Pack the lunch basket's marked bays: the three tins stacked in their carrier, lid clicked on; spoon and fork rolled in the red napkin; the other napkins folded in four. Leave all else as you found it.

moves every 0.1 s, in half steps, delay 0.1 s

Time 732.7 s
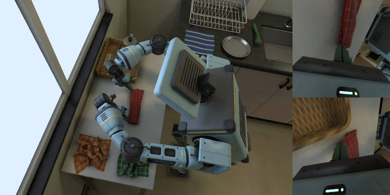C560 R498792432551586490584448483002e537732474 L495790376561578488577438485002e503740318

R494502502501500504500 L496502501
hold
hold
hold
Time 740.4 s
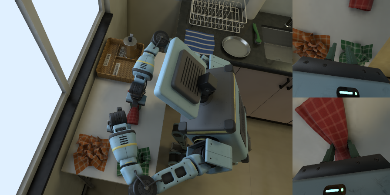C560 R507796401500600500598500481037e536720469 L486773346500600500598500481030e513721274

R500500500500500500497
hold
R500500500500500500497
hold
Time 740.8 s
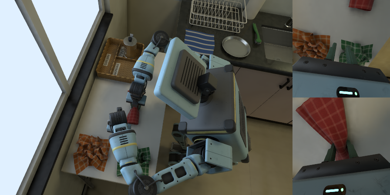C560 R507796401500600500598500481031e536720469 L486773346500600500598500481030e513721274

R500502500500500500497
hold
R500500500500500500497
hold
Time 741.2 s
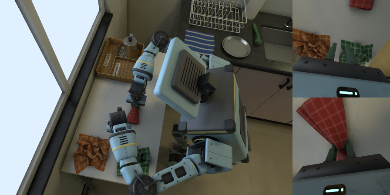C560 R507796401500600500598500481025e536720469 L486773346500600500598500481030e513721274

R500500500500500500497
hold
R500500500500500500497
hold
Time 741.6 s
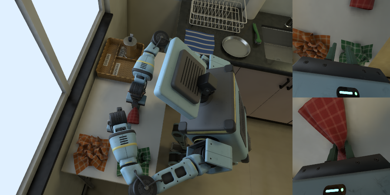C560 R507796401500600500598500481020e536720469 L486773346500600500598500481030e513721274

hold
R500502500500500500497
hold
R500500500500500500497
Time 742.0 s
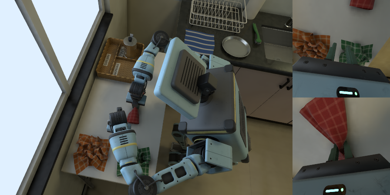C560 R507796401500600500598500481017e536720469 L486773346500600500598500481030e513721274

hold
R498502501500500500497
hold
R500502500
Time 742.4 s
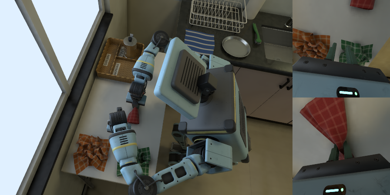C560 R507796401500600500598500481016e536720469 L486773346500600500598500481030e513721274

hold
hold
hold
hold
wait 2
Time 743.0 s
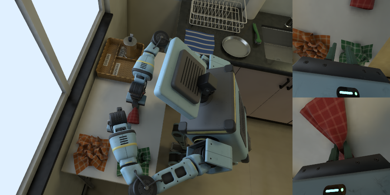C560 R507796401500600500598500481016e536720469 L486773346500600500598500481030e513721274

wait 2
R500500500
R500498500
R500494500500500500497
R500490500
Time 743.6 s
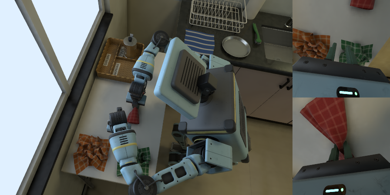C560 R507795401500600500598500481015e536720469 L486773346500600500598500481030e513721274

R500490500500500500497
R500492500500500500497
R498492501
R498492501501500502497
